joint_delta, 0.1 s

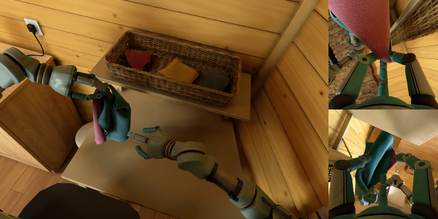R joints 60 49 -67 130 81 -50 -69, 443 -24 244, 29 81 -51, -94 34 0, 63, tips 0 -39 147, 34 20 147, -34 20 146. L joints 62 49 -33 122 117 -77 -66, 483 108 408, 35 -83 -44, 90 42 -7, 1, tips 0 13 146, 3 -2 146, -9 -4 150. Torso joints 348. Base. Camera 118 -174 874, 60 13 -79, 29 -95 7

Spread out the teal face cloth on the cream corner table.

Rt500500500i500500500m500500500 L500500500500501500499551t500467476i462522457m545525451 B500500500
